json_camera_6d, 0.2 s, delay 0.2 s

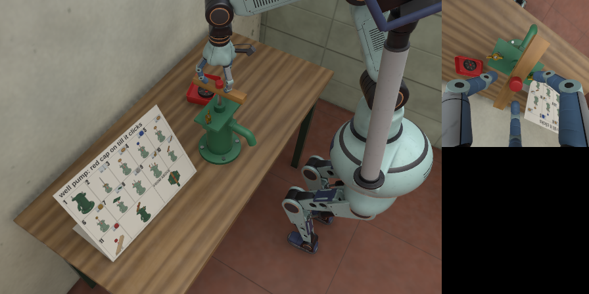R -3 -206 1189, 1 59 81, -54 68 -50, 69, tips 0 -43 146, 37 21 146, -37 21 146. Base. Camera 1897, 0 -60 -80
{"arm": {"position": [-0.003, -0.206, 1.189], "rotation": [0.844, 0.429, -0.321, -0.536, 0.682, -0.498], "gripper": 0.069, "thumb": [0.000, -0.043, 0.146], "index": [0.037, 0.021, 0.146], "middle": [-0.037, 0.021, 0.146]}, "base": [0.000, 0.000, 0.000]}

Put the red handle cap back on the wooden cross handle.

{"arm": {"position": [0.021, -0.235, 1.148], "rotation": [0.844, 0.428, -0.323, -0.536, 0.683, -0.496], "gripper": 0.070, "thumb": [0.000, -0.043, 0.146], "index": [0.037, 0.022, 0.146], "middle": [-0.038, 0.022, 0.146]}, "base": [0.000, 0.000, 0.000]}
